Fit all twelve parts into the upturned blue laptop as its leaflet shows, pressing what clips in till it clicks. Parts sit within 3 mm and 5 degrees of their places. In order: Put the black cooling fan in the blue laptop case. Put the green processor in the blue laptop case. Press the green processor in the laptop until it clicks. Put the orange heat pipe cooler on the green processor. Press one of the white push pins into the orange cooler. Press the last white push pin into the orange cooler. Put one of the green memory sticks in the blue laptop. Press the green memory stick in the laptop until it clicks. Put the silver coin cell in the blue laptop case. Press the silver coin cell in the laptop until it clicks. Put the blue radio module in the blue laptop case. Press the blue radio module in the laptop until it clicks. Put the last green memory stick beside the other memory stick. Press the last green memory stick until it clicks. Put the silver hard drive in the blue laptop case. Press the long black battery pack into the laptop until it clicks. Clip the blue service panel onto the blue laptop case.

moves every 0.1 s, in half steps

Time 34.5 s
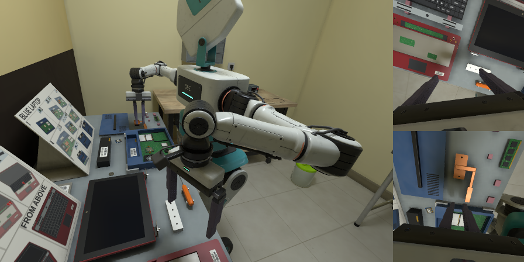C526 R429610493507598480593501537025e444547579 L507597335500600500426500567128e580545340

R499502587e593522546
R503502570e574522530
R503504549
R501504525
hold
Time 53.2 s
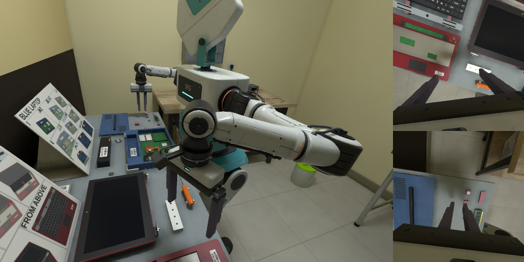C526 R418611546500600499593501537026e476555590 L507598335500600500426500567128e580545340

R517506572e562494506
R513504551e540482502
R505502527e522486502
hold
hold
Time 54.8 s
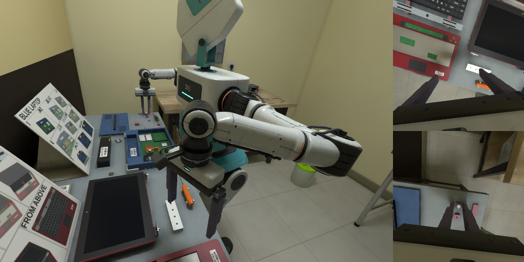C526 R420621556501600500593499537026e486552591 L507597335500600500426500567128e580545340

hold
hold
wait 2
R500498500
R500490500e504508501
R499478496
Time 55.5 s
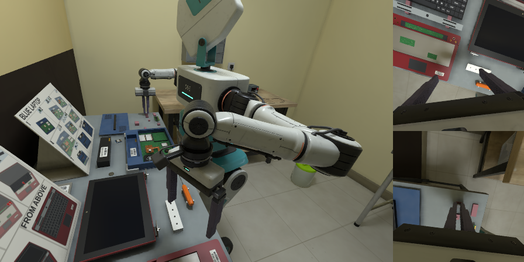C526 R420620556501600500593499537011e486553591 L507597335500600500426500567128e580545340

R490466469
R481460439
R479468419
R481478407
R484484403
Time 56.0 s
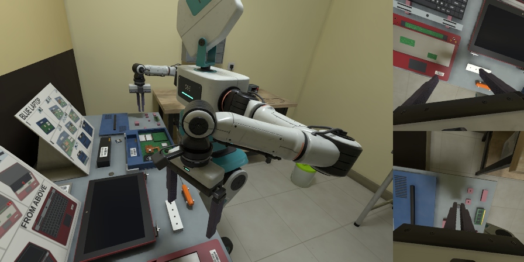C526 R416611538501600501593499537011e470551589 L507597335500600500426500567128e580545340

R486486402
R493488399
R499492400
R505494401
R511494400
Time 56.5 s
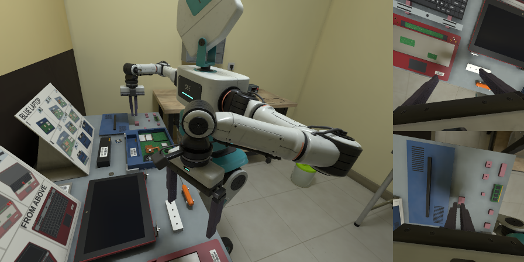C526 R414608511501600501593499537011e443547579 L507597335500600500426500567128e580545340

R519496402e422484438
R527498403e427480433
R533498404e429480423
R538498408
R544500411
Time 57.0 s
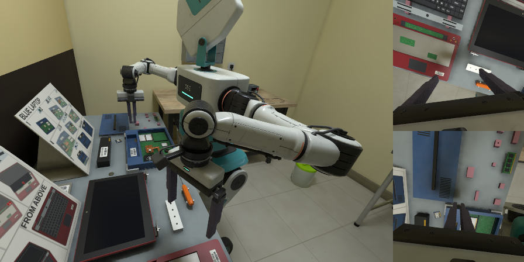C526 R422607484500600501593499537011e422542558 L507598335500600500426500567128e580545340

R549502414
R557504417
R562504420e464484401
R565506425
R567506429
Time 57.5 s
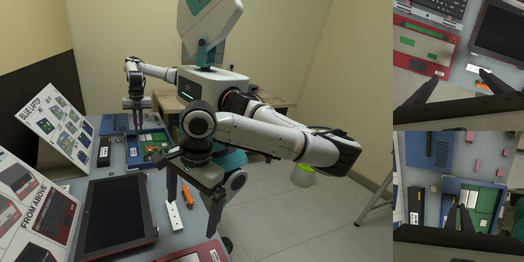C526 R437608461500600501593500537011e409539530 L507598335500600500426500567128e580545340

R567510436
R562514445
R544520462
R524524480
R509516494
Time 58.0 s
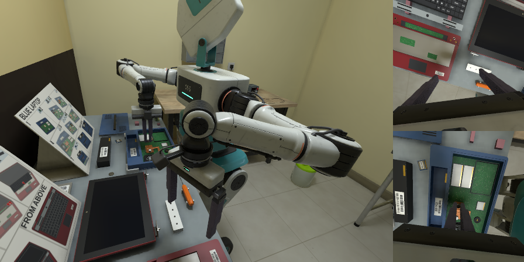C526 R451613448500600500593499537011e407540508 L507597335500600500426500567128e580545340

hold
R500500500
hold
R500502500
R500506500
R500512502500500502500
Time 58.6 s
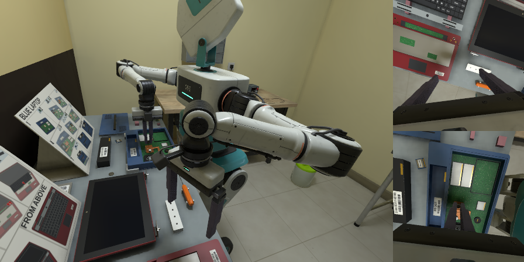C526 R452614447501600500593499537011e407541508 L507597335500600500426500567128e580545340

R500514502
R500512500
R500514500
R500516500
hold
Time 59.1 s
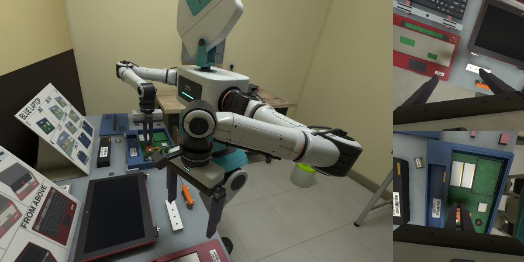C526 R451617447500600500593501537010e407543508 L507597335500600500426500567128e580545340

R500510500
hold
hold
R500514500
R500518500
R500518500
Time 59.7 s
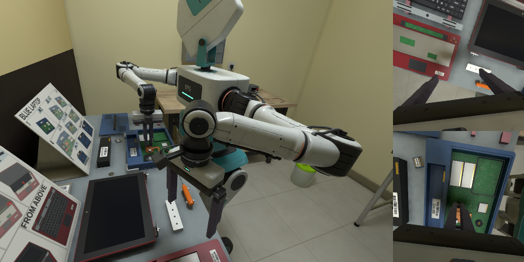C526 R452618447500600500593500537010e407543508 L507597335500600500426500567128e580545340

R500516500
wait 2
R500506500
R500496500
R500494500
hold
